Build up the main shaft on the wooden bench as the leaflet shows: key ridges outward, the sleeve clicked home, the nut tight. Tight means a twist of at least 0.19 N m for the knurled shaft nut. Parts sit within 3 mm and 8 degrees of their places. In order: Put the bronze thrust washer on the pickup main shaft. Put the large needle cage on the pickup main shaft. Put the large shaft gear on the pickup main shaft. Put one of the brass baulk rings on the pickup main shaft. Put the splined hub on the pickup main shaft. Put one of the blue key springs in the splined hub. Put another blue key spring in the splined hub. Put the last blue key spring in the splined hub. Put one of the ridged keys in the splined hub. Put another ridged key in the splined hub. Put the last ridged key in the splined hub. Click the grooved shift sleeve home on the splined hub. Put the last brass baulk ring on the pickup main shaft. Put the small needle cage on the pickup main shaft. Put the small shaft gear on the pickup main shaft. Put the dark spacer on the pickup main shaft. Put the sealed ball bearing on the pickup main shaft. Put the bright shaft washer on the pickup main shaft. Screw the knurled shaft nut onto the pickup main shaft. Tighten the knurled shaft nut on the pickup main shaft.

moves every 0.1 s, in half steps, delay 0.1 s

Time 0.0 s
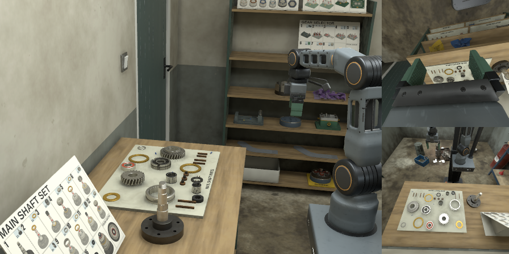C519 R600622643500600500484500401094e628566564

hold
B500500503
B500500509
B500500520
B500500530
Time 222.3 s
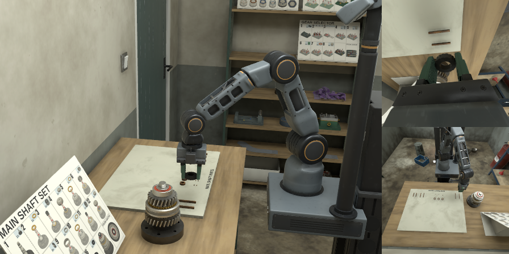C519 R504665591500600500600500500040e575573609

R476460458500408500500
R476462458498408501500
R473464455498408501500
R471464454500408500500
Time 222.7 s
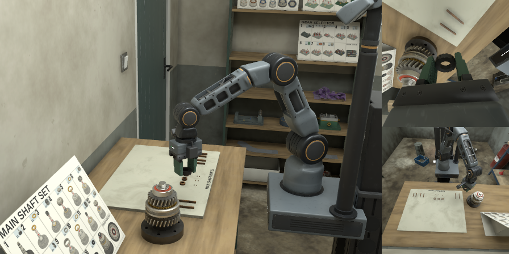C519 R499656582500600500579500561040e573574607

R471466449501406502500
R467466444499408503500
R463464435498408501500
R456470427500418500500
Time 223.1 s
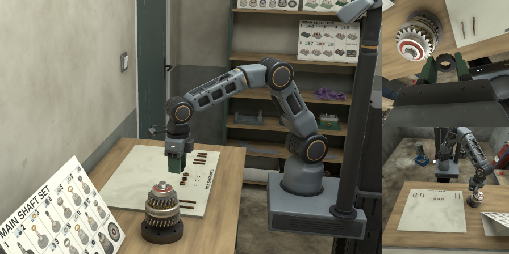C519 R492649571499600500524500597040e569577602

R452482418500434500500
R459498430500456500500
R476516458498480501500
R491520484
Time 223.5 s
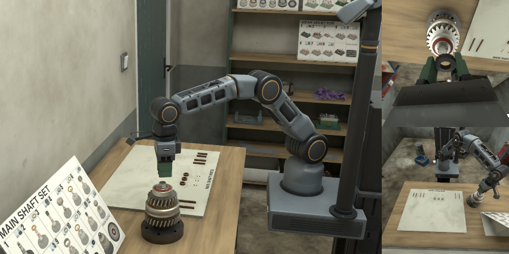C519 R483646556500600500482500598040e559586594

R497512499
R498504501
hold
hold
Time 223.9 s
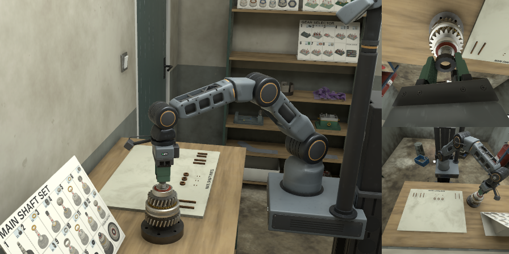C519 R482649556500600499482501598040e558588593

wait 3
R498504501502500499500
R494512502
R496516501
R498516501
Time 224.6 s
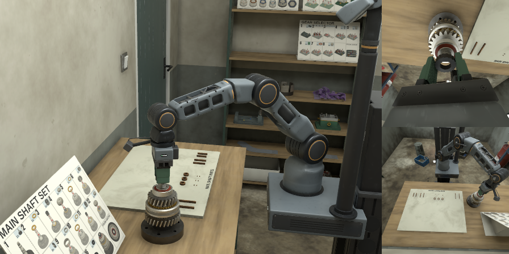C519 R482650556500600500482500598040e557589593

R503510501
R503506501
R503504501
R504506500
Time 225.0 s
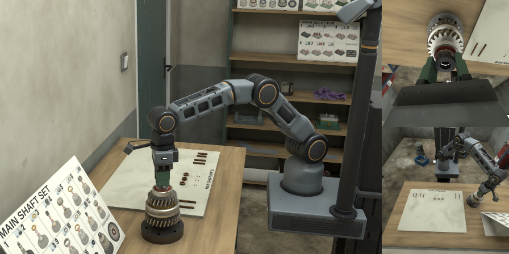C519 R482652556500600500482500598040e557589593

R502506499
R500506500
R500506500
R500506500
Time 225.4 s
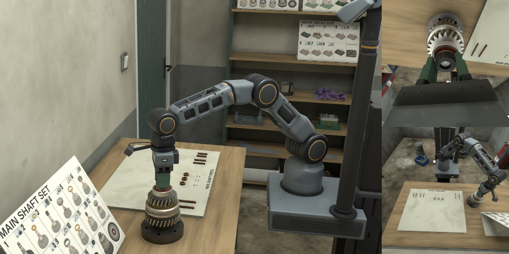C519 R482654556500600500482500598040e557589592

hold
hold
R500502500500524500500
R501500502500552500500
R501500502500586500500
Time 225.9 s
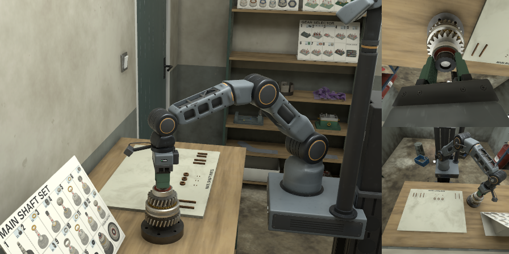C519 R482654556500600500487500599040e557589592

R501500502500610500500
R501500502500620500500
R501500502500622500500
R501500502500624500500
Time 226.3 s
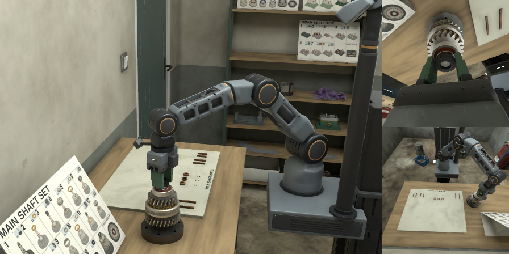C519 R482654556500600500556500583040e557589592

R501500502500624500500
R503500501500622500500
R503500501500624500500
R503500501500624500500
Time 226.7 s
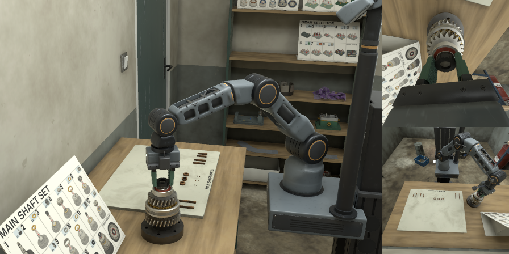C519 R482654556500600500600500509040e557589593

R503500501500624500500
R502500499500624500500
R502498499500622500500
R502498499500622500500
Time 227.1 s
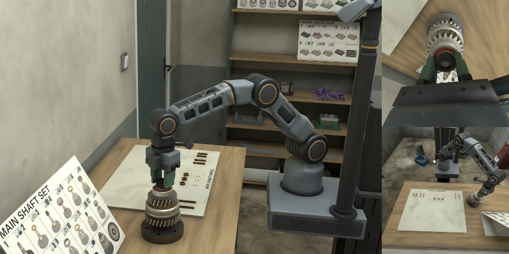C519 R483654556500600500570500429040e557589593

R502498499500624500500
R502498499500624500500
R502498499500624500500
R500498500500624500500
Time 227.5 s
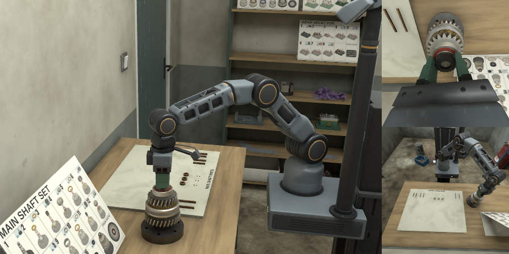C519 R483654556500600500489500401040e557589593

R500498500500624500500
R500498500500624500500
R500498500500622500500
R500498500500622500500
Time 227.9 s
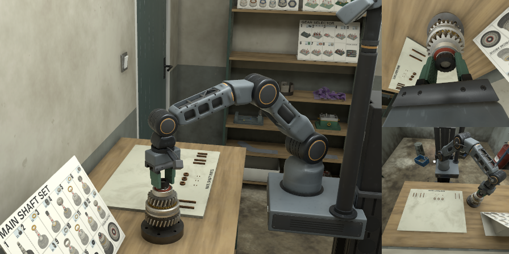C519 R483654556500600500416500446040e557589592

R500498500500624500500
R500498500500624500500
R500498500500620500500
R500498500500600500500
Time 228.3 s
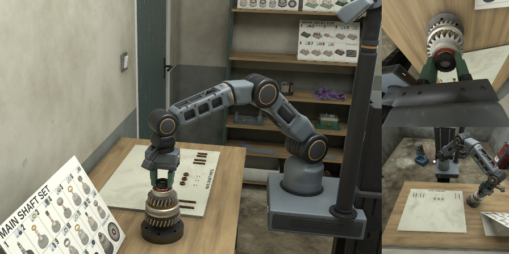C519 R482654556500600500405500530040e557589592

R500498500500572500500
R500498500500540500500
hold
hold
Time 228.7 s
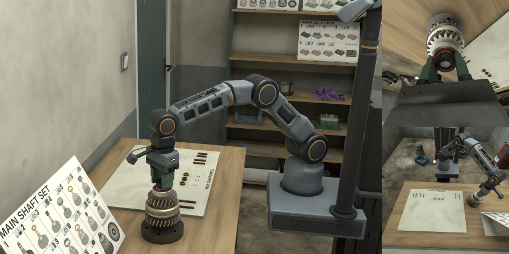C519 R482654556500600500434500575040e557589592

hold
R500498500500500500510
R500498500500500500507
hold
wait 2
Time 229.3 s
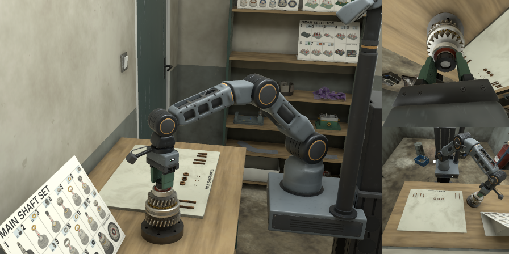C519 R482654556500600500435500576048e557589592

hold
R501502502500486500500
R501502502500462500500
R501500502500432500500
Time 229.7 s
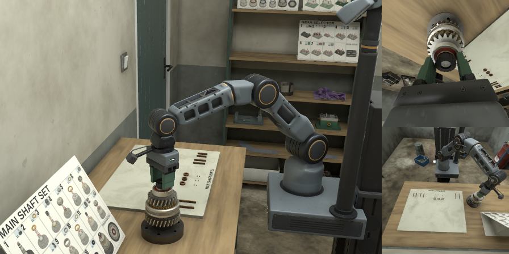C519 R482654556500600500433500574047e557589592

R501498502500404500500
R501500502500384500500
R501500502500378500500
R500500500500376500500
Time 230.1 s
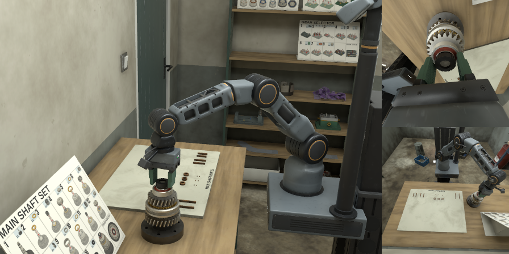C519 R482654556500600500402500520047e557589593

R500500500500376500500
R500500500500376500500
R500500500500378500500
R500500500500378500500
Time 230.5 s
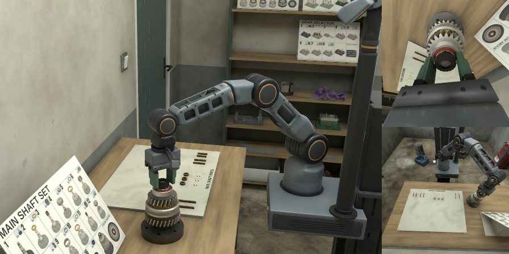C519 R482654556500600500423500436047e557589593

R500500500500376500500
R500500500500376500500
R500500500500376500500
R500500500501376502500
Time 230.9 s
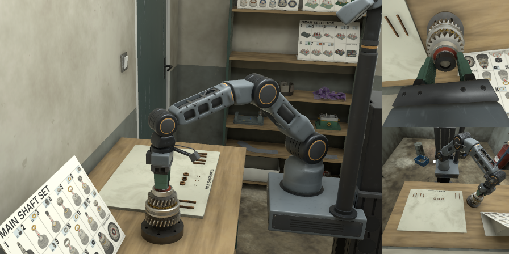C519 R482654556500600500500500400047e557589593

R500500500501378502500
R500498500500378500500
R500500500502376499500
R500500500500376500500
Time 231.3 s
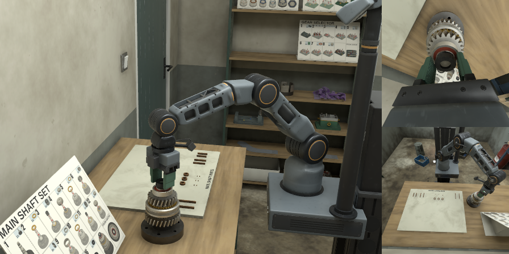C519 R482654556500600500577500437047e557589593

R502500499500376500500
R501500502500378500500
R501500502500376500500
R500500500500376500500
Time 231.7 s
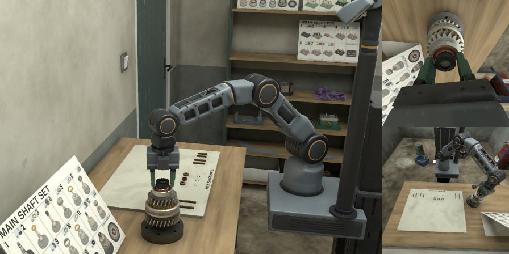C519 R483654556500600500598500520047e557589592

R500500500500378500500
R500500500500378500500
R500500500500376500500
R500498500500390500500
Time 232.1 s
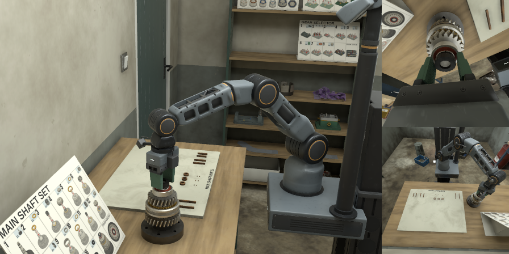C519 R482654556500600500546500589047e557589592

R500500500500414500500
R500500500500444500460
R500500500500474500460
R500500500500494500460
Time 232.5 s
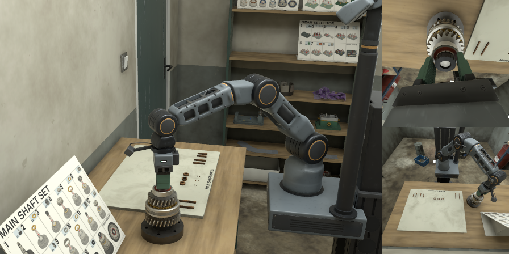C519 R482654556501600500484500599047e557589592

hold
R501500502500500500460
R500500500500500500490
R500500500498514501490
